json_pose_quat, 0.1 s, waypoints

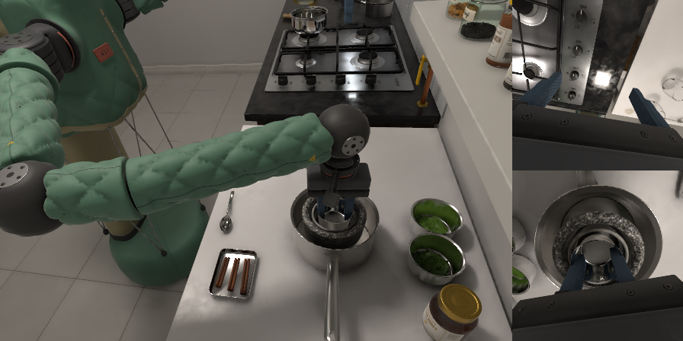R 881 -497 971, 0 0 -100, -100 -9 0, 40. L 904 98 1177, 0 0 -100, 0 -100 0, 110. Camera 857 -945 1507, -20 71 -67, 98 18 -11
{"right": {"position": [0.881, -0.497, 0.971], "rotation": [0.002, 0.738, -0.675, -0.001], "gripper": 0.040}, "left": {"position": [0.904, 0.098, 1.177], "rotation": [0.002, -1.000, 0.000, 0.001], "gripper": 0.110}}

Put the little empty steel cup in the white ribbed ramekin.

{"right": {"position": [0.880, -0.498, 0.959], "rotation": [-0.002, 0.737, -0.676, 0.001], "gripper": 0.045}, "left": {"position": [0.904, 0.097, 1.177], "rotation": [0.001, -1.000, 0.000, 0.000]}}
